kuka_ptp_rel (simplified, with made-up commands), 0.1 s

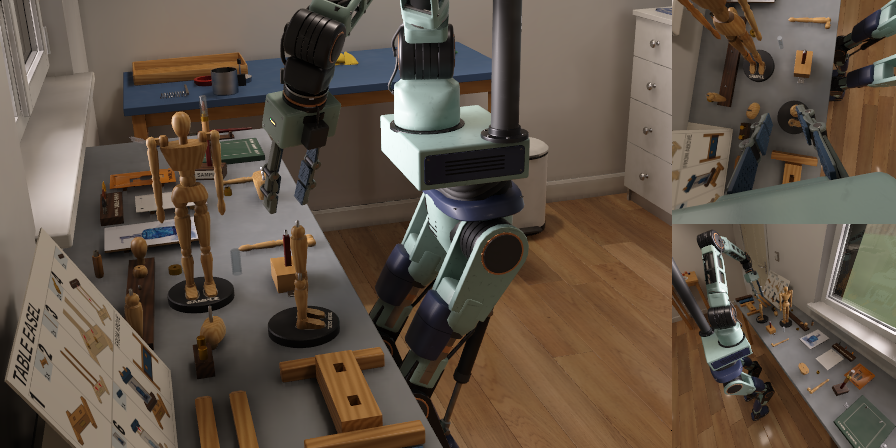R joints -73 38 -24 83 -6 74 123, 375 365 246, 14 -38 -92, -93 -37 1, 45. Torso joints 377. Base. Camera 561 1679 723, -18 -91 -37, -98 21 -5

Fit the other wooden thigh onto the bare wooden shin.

PTP_REL {A1 2.45, A2 0.66, A3 0.71, A4 -1.39, A5 -0.44, A6 -1.56, A7 -5.09}
